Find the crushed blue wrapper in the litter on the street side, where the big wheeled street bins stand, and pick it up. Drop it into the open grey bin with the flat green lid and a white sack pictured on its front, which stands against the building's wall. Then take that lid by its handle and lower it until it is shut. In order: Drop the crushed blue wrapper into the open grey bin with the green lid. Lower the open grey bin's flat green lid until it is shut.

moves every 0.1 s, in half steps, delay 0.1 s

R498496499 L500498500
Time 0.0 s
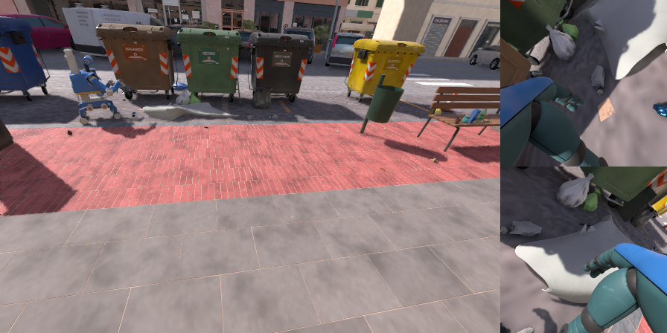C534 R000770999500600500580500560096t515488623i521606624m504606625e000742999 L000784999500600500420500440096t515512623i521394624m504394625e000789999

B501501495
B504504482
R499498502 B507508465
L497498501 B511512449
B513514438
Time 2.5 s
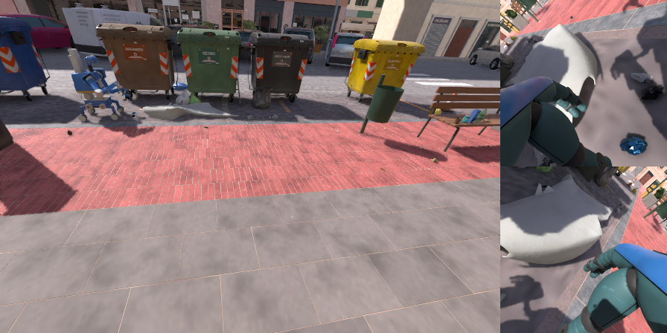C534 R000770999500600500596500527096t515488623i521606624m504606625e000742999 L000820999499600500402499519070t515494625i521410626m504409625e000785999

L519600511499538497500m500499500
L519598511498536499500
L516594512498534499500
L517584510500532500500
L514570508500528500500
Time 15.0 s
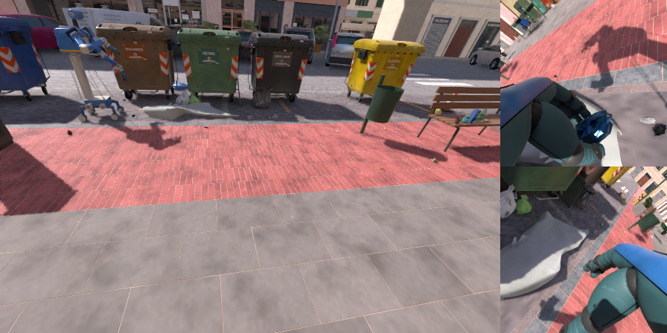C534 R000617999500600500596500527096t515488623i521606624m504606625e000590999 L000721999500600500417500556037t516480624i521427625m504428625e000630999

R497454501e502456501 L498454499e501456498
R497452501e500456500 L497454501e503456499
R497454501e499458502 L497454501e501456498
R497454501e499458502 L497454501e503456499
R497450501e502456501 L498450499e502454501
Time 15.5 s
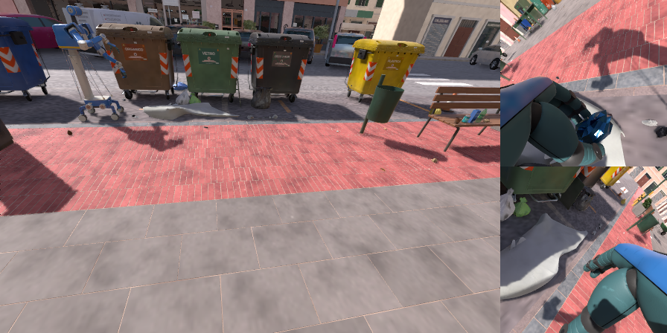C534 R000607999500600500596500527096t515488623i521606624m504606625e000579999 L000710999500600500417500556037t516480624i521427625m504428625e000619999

R497450501e502454501 L497452501e502454501
R497452501e502454501 L499452502e503454499
R497452501e502454501 L499452502e503454499
R497454501e502456501 L500452500e503454499
R497452501e502456501 L498452499e503456499
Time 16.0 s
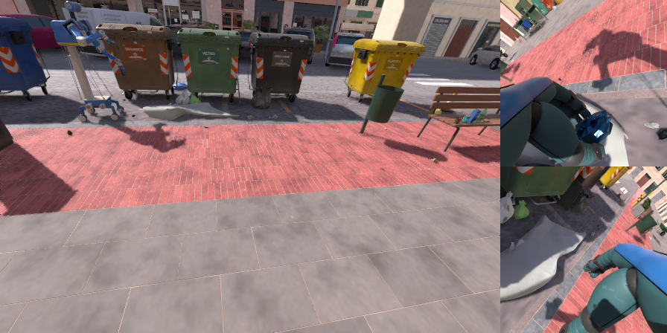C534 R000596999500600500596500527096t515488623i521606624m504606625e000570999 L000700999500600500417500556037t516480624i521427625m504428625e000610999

R497454501e501458503 L497454501e503456499
R497452501e501456503 L497454501e501454498
R497452501e501456503 L497454501e503454499
R497454501e502456501 L498454499e503454499
R497452501e502456501 L498450499e502456501
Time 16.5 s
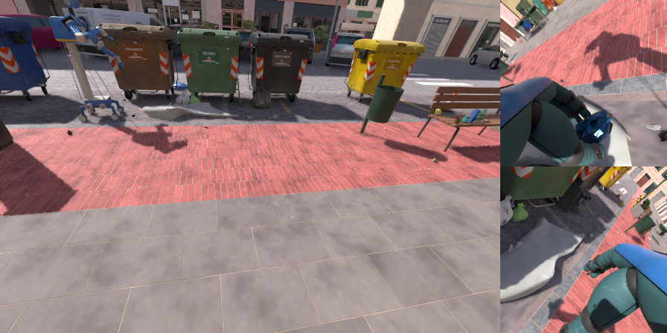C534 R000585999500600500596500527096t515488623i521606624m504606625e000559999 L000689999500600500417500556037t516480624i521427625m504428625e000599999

R497454501e502456501 L499452502e503456499
R497452501e502456501 L499454502e503456499
R497454501e501458503 L497456501e504456498
R497452501e501456503 L498452499e501454498
R497452501e501456503 L497452501e501454498
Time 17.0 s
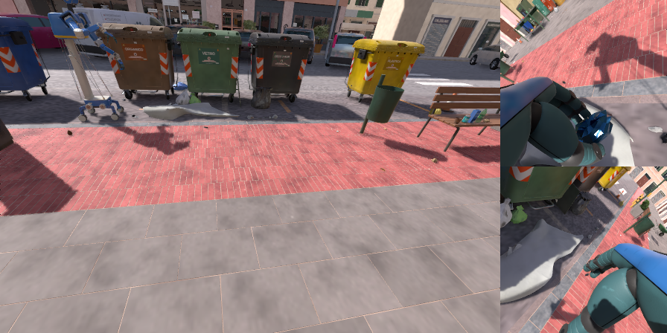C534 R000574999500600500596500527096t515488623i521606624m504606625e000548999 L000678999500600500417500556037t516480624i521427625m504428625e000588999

R497452501e502454501 L497452501e503454499
R496456502e499456502 L497456501e504454498
R496462502e497460501 L497462501e508454495
R497470501e497466501 L500470500e510460494
R497478501e499476502 L498478499e506474497
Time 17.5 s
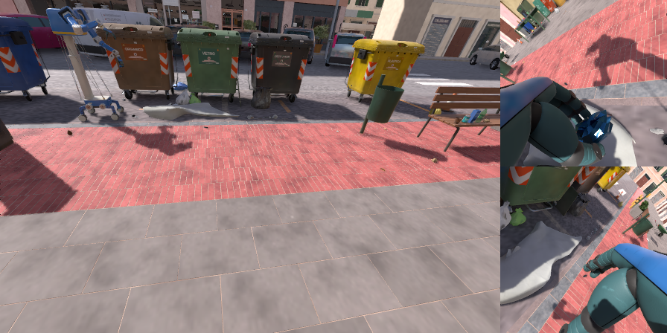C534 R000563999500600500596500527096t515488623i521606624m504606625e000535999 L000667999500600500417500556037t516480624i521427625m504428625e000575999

R497484501e502488501 L498484499e503486499
L497490501
hold
hold
hold
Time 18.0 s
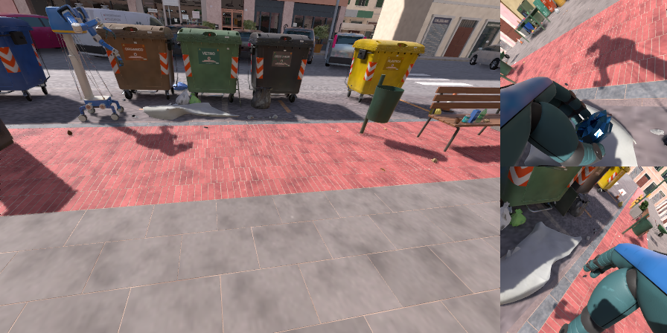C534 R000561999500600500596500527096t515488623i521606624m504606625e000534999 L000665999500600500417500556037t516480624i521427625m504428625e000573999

L487492518501492498500
L475486534502484497500
L462482552503476495500
L456480560503472495500
L447478571504466493500
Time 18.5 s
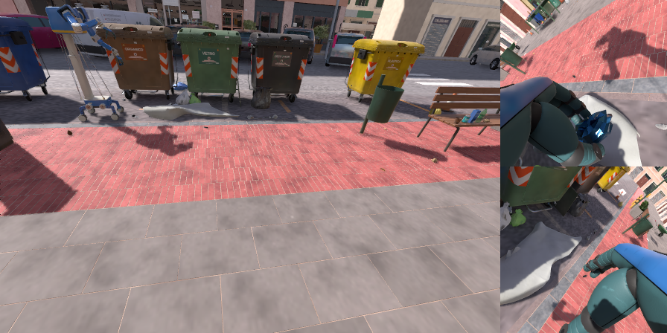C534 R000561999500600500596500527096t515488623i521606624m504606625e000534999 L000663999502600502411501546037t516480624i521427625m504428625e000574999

L445476577505462491500
L443476580507460492500
L444476579507462492500t500493499i500507499m500503499
L443476580507462492500t500492499
L443474580507460492500t500491499m500504499
